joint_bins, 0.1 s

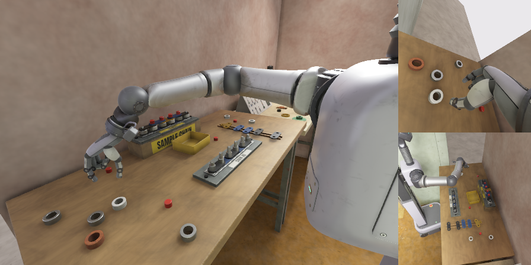R joints 96 33 83 94 -102 -52 33, 555 26 84, -4 4 -100, 82 57 -1, 29, tips 13 11 104, 13 68 105, 5 36 63, -8 34 56. Torso joints 702. Base. Camera 175 265 340, 40 -83 -38, -91 -41 -6

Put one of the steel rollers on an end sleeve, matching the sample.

118 109 141 105 114 117 133 93 128 128 128 128 128 128 128 128 128 128 128 128 128 128 128 128
